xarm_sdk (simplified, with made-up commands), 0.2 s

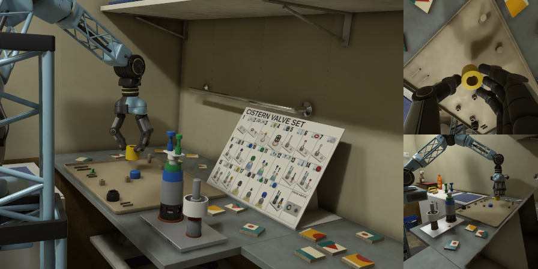R 637 -482 102, -4 -6 -100, -54 -84 7, 45, tips 0 -32 175, 30 25 177, 0 36 179, -30 25 177. Base. Camera -818 -86 447, 89 -41 -19, -40 -91 6
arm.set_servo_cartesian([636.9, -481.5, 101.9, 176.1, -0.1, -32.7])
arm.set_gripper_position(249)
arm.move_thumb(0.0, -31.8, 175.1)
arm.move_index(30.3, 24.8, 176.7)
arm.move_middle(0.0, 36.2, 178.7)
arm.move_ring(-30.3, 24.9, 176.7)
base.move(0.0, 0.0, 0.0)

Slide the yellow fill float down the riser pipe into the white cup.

arm.set_servo_cartesian([586.4, -484.1, 125.2, 176.0, 0.2, -32.7])
arm.set_gripper_position(168)
arm.move_thumb(0.0, -23.1, 172.6)
arm.move_index(30.3, 25.6, 176.5)
arm.move_middle(0.0, 22.6, 175.9)
arm.move_ring(-30.3, 25.4, 176.4)
base.move(0.0, -0.1, 0.0)
